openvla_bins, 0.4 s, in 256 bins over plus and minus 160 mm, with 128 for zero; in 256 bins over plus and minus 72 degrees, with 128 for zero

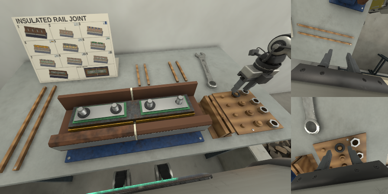R 438 -37 513, 0 61 79, 99 -12 9, 51. L -472 31 243, 0 61 79, 14 78 -61, 44. Base. Head -8 53. Camera 443, 0 -61 -79

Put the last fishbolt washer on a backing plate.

128 140 142 128 129 128 118 128 128 128 128 128 128 102 128 128 128 128 128
